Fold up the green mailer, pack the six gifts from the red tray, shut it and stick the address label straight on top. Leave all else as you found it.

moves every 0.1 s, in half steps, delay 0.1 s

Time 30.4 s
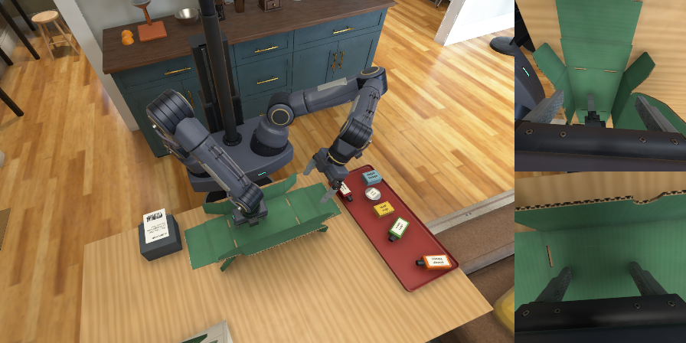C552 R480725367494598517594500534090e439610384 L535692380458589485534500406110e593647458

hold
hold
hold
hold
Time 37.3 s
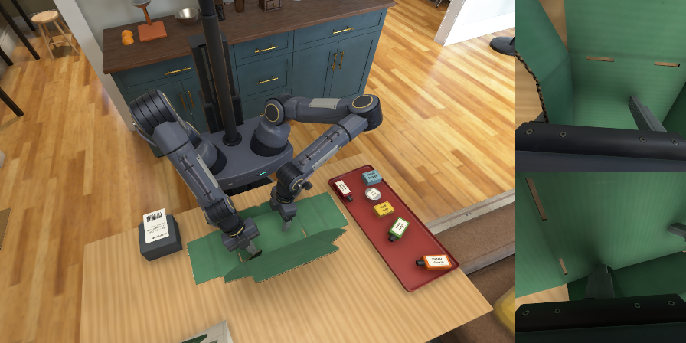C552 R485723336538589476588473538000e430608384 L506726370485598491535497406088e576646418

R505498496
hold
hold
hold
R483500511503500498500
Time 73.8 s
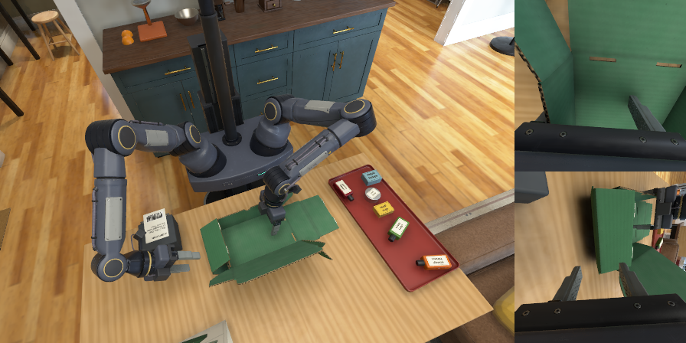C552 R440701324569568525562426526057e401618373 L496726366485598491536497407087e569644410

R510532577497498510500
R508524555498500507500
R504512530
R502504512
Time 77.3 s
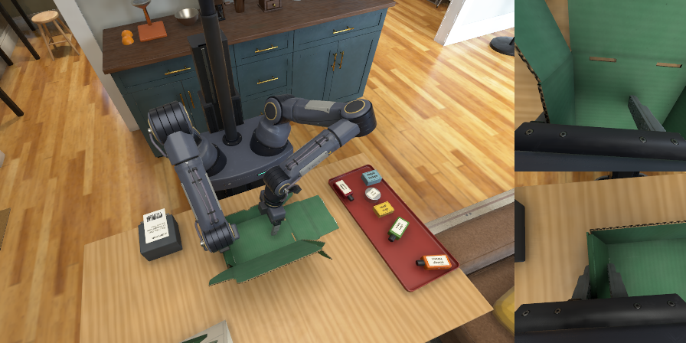C552 R456719350485590541594499535020e439613379 L496726366485598491536497407087e569644410

R488510497502500503490
R489508499500500503490
R489506499500500503490
R492504499500500503492
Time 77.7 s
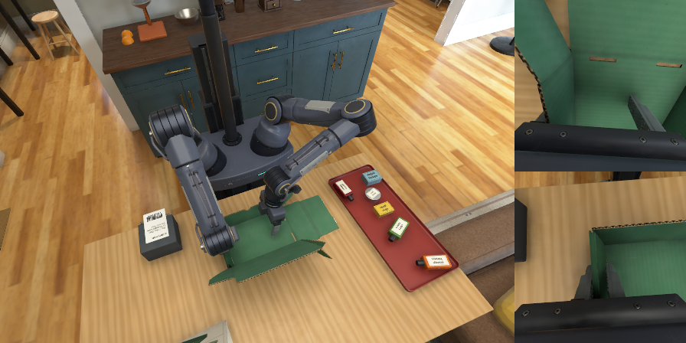C552 R455719350485589542594499535015e440614378 L496726366485598491536497407087e569645410

R493502501500498503493
R493502501498498501493
R494500499498500501494
hold
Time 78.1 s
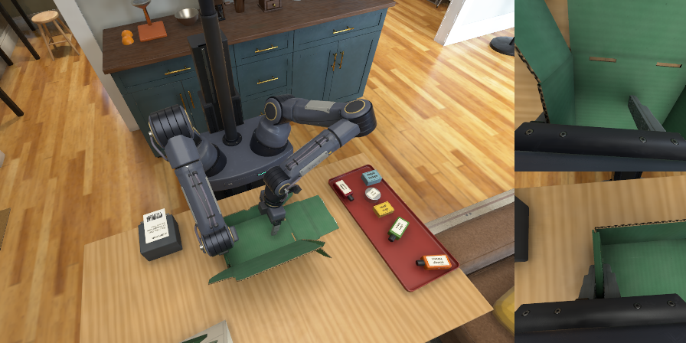C552 R454719350484589542594500535009e440614378 L496726366485598491536497407087e569644410

hold
R497506502
R497514502
R497524502
R497532502
R497542502
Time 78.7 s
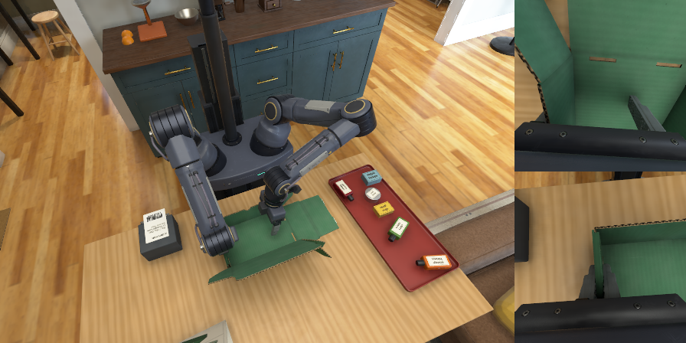C552 R454719350484589542594500535008e440614377 L496726366485598491536497407087e569644410

R497548502500498500508
R497550502
R497552502
R495548504
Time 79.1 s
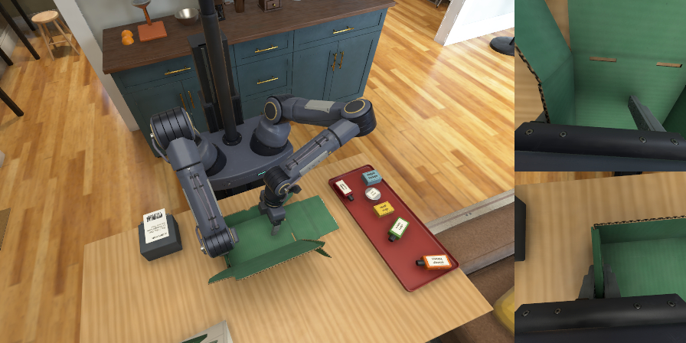C552 R454722349484589542594500535009e441616376 L496726366485598491535497407087e569645410

R500502497500500500500 L500502497500500500500
hold
R498494504
hold
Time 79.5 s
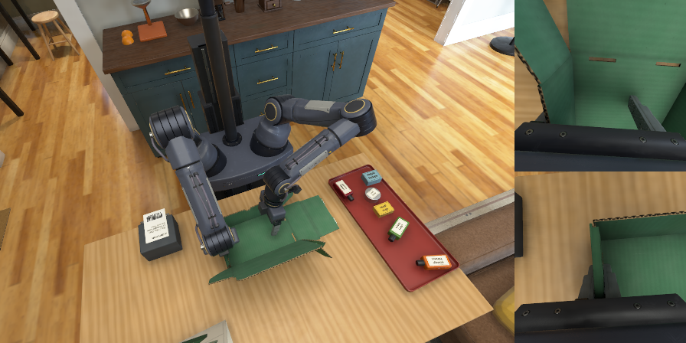C552 R455723348485591539594501535010e440615377 L497726366485598490535496407087e569644410

hold
hold
hold
R497500505506500501509 L500506500504500502497
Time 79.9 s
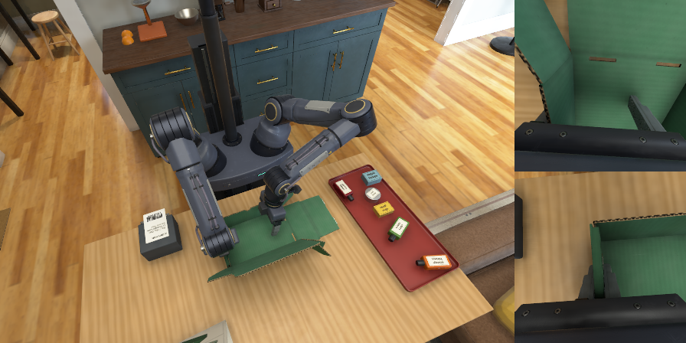C552 R455722349485590540594500535009e440615377 L497726366485598491536496407087e569644410

R496504508507500502500 L500510500
R495508509508500504500 L500514500507502502500
R495512509 L503516500
R495518509 L501516502507500502500
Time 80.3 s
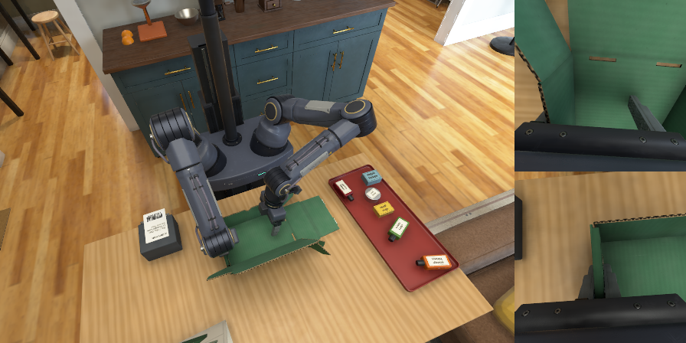C552 R455723349485590541594500535010e440615376 L497726366485598491535497407087e569645410

R495524509
R495528509
R495532509
hold
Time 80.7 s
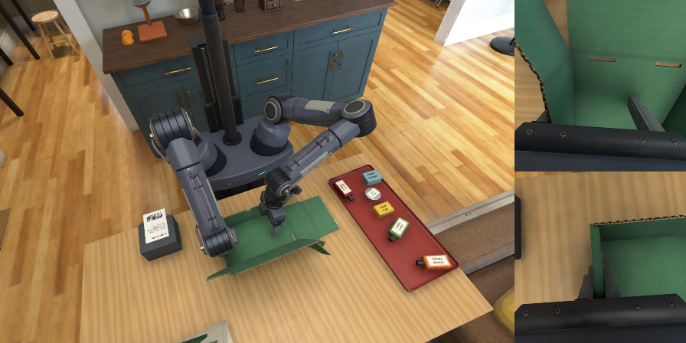C552 R455723349485591540594500535010e440615376 L497726366484598492535498406085e569645410

R493528513
R493528513517500505500
hold
hold
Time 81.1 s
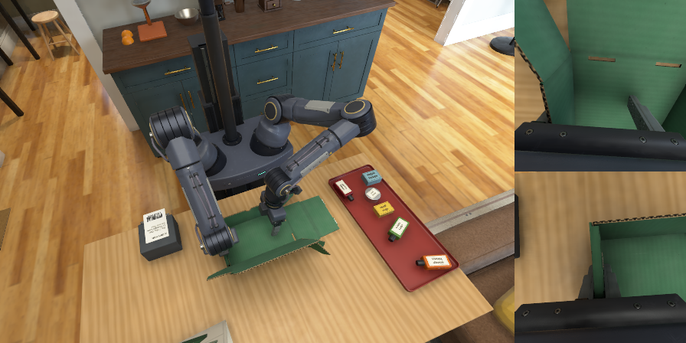C552 R455724349486592538594500535010e440615377 L497726366484598492535498406085e569645410

hold
hold
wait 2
R493518513516500508522
R493508513
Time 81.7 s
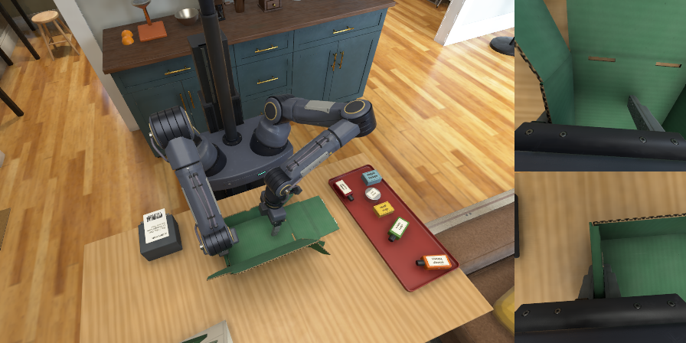C552 R455724348486592538594500535009e440615377 L497726366484598492535498406085e569645410

R493498513
R494490512
R495488509
R497490505
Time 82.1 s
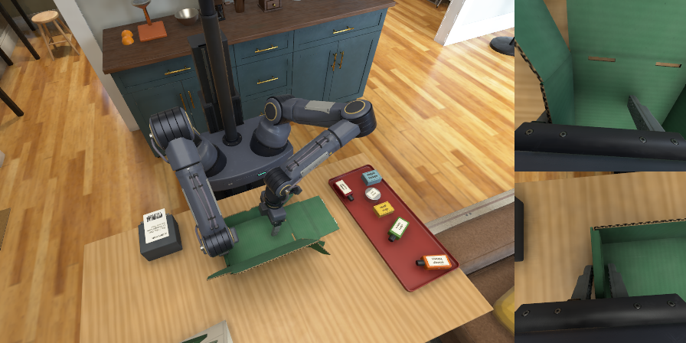C552 R454722350484589542594500535030e440615377 L497726366484598492535498406085e569645410

R498490501
R500490500
hold
hold
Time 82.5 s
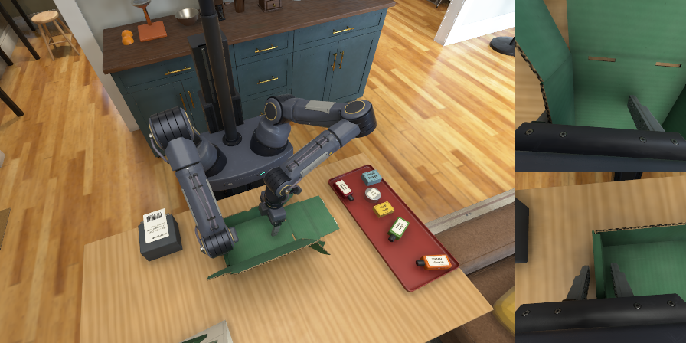C552 R454720350483588544594500535031e440615377 L497726366484598492535498406085e569645410

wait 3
R498500501
hold
hold
R499482498495500497500 L501496502
R499462496489500496500 L501474502
R501440494482500494500 L498442501
